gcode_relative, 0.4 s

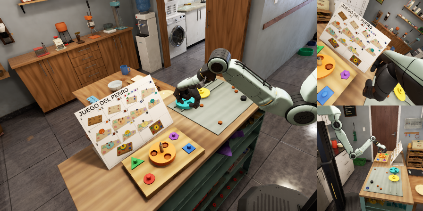R 611 50 1089, 2 6 -100, 95 -30 1, 16, tips 22 32 128, 23 81 131, 8 52 89, -14 48 80. Base. Camera 388 665 1590, 42 -69 -59, -89 -43 -13

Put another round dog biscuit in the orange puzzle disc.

G91 G1 X-42.5 Y-100.8 Z-23.5 A1.0 B-0.2 C-2.4 S16.0
